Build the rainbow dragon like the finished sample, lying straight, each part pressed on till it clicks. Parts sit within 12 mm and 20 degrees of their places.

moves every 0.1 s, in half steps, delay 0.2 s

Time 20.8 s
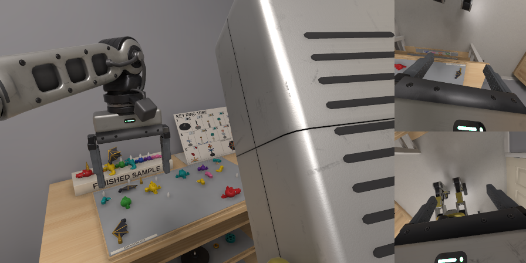C516 R545553369500600500592500540110e609518343 L469550346500600500408500460110e443512280

hold
R500496500 L500496500
R500488500e500490500 L500490500e500490500
R500478500e500478500 L500478500e500476500
R500470500e500466500 L500468500e500466500
R500462500e500460500 L500460500e500462500
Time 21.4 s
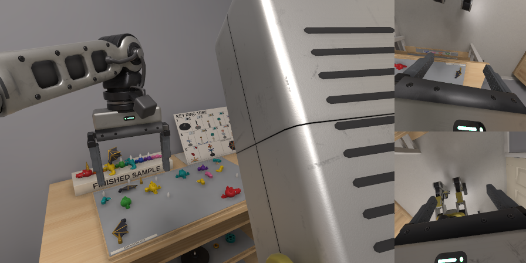C516 R545551369500600500592500540110e609517343 L469549346500600500408500460110e443511281

R500452500e497458500 L500452500e501458501
R500450500e497458500 L500450500e501458501
R500456500e500458500 L500456500e500458500
R500458500e500458500 L500458500e500458500
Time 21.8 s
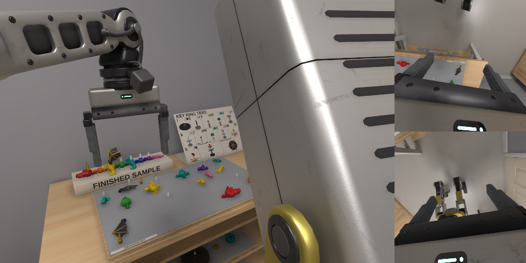C516 R545541369500600500592500540110e609509343 L469539346500600500408500460110e443503281

R500458500e500458500 L500458500e500458500
R500458500e500458500 L500458500e500458500
R500458500e500458500 L500458500e500458500
R500460500e500460500 L500462500e500460500
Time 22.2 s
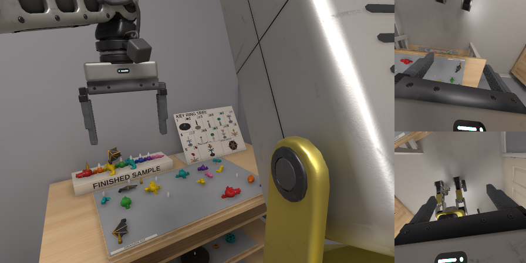C516 R545532369500600500592500540110e608499343 L469529346500600500408500460110e443493281

R500460500e500460500 L500462500e500460500
R500460500e500460500 L500460500e500460500
R500462500e500460500 L500460500e500460500
R500462500e500460500 L500462500e500460500
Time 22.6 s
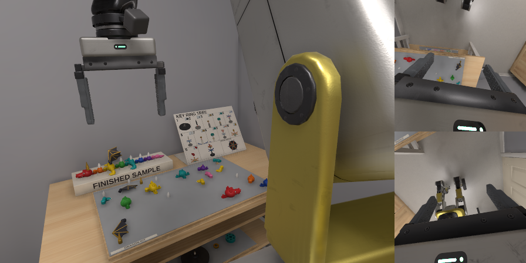C516 R545522369500600500592500540110e608490343 L469520346500600500408500460110e443484281

R500462500e500460500 L500462500e500460500
R500460500e500460500 L500460500e500460500
R500458500e500460500 L500458500e500460500
R500460500e500460500 L500462500e500460500
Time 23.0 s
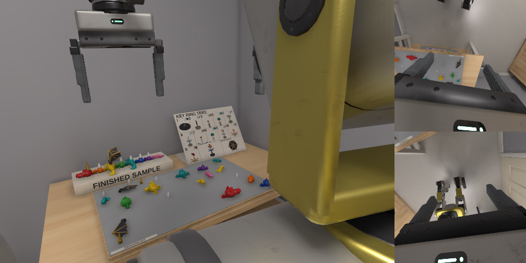C516 R545514369500600500592500540110e608481343 L469511346500600500408500460110e443475281

R500462500e500460500 L500462500e500460500
R500462500e501460501 L500462500e499460499
R500468500e503462500 L500466500e496460498
R500478500e504468502 L500478500e496468498
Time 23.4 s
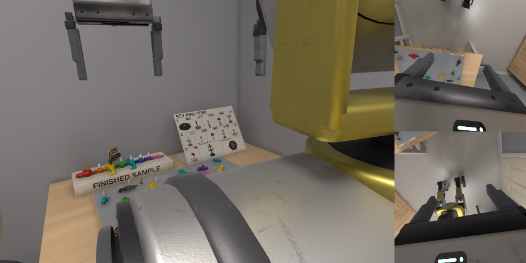C516 R545505369500600500592500540110e608472343 L469502346500600500408500460110e443466281

R500488500e503484500 L500490500e497482500
hold
hold
hold
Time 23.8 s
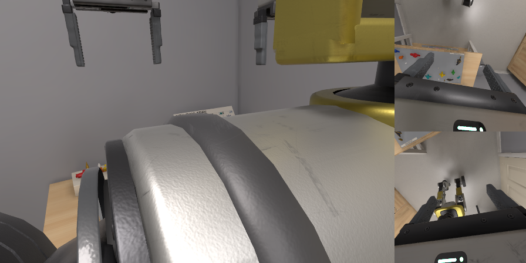C516 R545501369500600500592500540110e609466343 L469498346500600500408500460110e442459281

L500498500
hold
B501500497
B506500490
B512500479
B519499468
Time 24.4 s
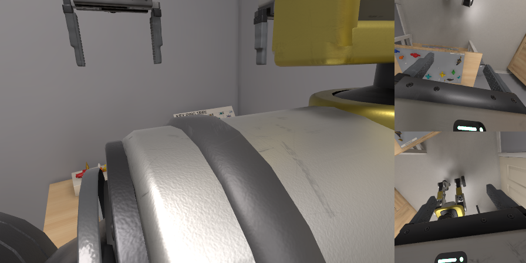C516 R545500369500600500592500540110e609466343 L469498346500600500408500461110e443459281

L501500504 B524499458
R503500500 B529499449
R503500500 B534498440
B538498434
